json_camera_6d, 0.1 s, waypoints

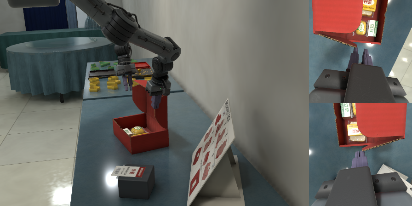R 3 9 1557, -14 79 59, 87 -18 45, 1. L -133 -77 1849, 16 98 -6, -95 14 -29, 14. Base. Camera 1479, -4 -95 -30
{"right": {"position": [0.003, 0.009, 1.557], "rotation": [-0.466, -0.579, 0.669, 0.874, -0.182, 0.451], "gripper": 0.001}, "left": {"position": [-0.133, -0.077, 1.849], "rotation": [0.281, -0.104, -0.954, -0.946, 0.140, -0.293], "gripper": 0.014}, "base": [0.000, 0.000, 0.000]}

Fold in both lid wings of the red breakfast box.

{"right": {"position": [-0.001, 0.004, 1.575], "rotation": [-0.511, -0.571, 0.643, 0.845, -0.196, 0.497], "gripper": 0.030}, "left": {"position": [-0.121, -0.071, 1.834], "rotation": [0.232, -0.096, -0.968, -0.962, 0.123, -0.242], "gripper": 0.033}, "base": [0.001, 0.000, 0.000]}
